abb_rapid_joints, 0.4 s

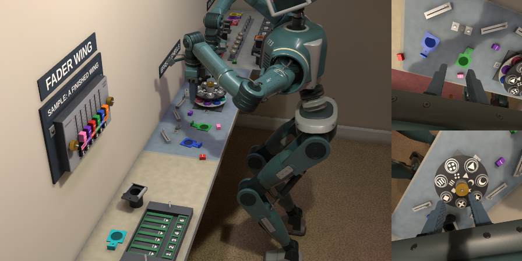R joints 129 -5 -105 88 -49 77 121, 347 107 1015, 0 0 -100, 63 78 0, 42. L joints 114 75 -89 114 -74 109 -136, 366 351 1024, 0 0 -100, 5 -100 0, 36. Torso joints 314. Base. Camera -32 1954 1885, 20 -83 -53, -97 -24 0
T_ROB_R: MoveAbsJ [129.2,-4.6,-105.2,87.7,-48.7,76.7,121.1], vmax, fine, tool0;
T_ROB_R: g_MoveTo 42.4;
T_ROB_L: MoveAbsJ [113.7,74.9,-89.1,113.7,-74.3,108.7,-135.5], vmax, fine, tool0;
T_ROB_L: g_MoveTo 35.8;
Set_torso [313.5];
Set_base [0.0,0.0,0.0];

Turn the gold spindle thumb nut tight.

T_ROB_R: MoveAbsJ [136.0,9.5,-102.1,107.9,-46.3,75.6,126.7], vmax, fine, tool0;
